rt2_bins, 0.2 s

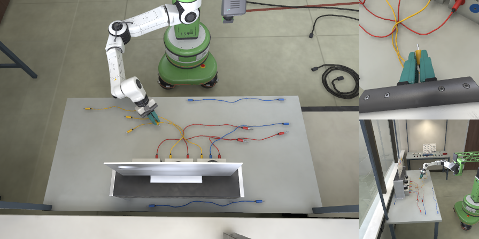R 882 -176 114, 43 38 -82, 66 -75 -1, 11. Base. Camera 1330 -16 1181, -39 -3 -92, 1 100 -4

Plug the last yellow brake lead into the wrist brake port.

0 151 108 124 128 127 84 254 128 128 128
